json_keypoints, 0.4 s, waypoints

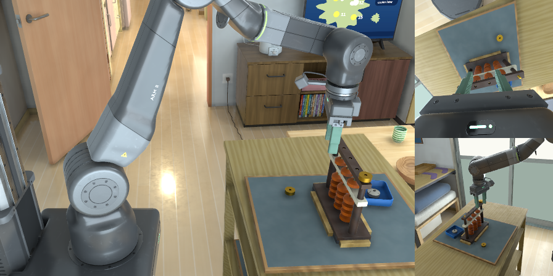R 584 144 1037, 0 0 -100, 15 99 0, 51. Base. Camera 285 -685 1534, 1 86 -51, 100 -1 0
{"arm": {"points": [584.0, 143.6, 1157.4, 578.4, 108.7, 1037.3, 589.3, 178.7, 1037.4]}, "base": [0.0, 0.0, 0.000]}

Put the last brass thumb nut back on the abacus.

{"arm": {"points": [545.8, 202.3, 1130.2, 567.6, 174.7, 1010.1, 523.6, 230.3, 1010.2]}, "base": [-0.2, 0.0, 0.000]}
